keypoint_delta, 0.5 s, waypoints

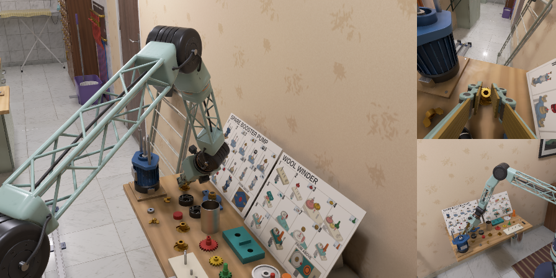R -97 874 1558, -36 68 64, 87 0 49, 23. Base. Camera 913, 0 40 92, 100 0 0

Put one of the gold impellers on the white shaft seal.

R489409500509502504495502496 B500500500
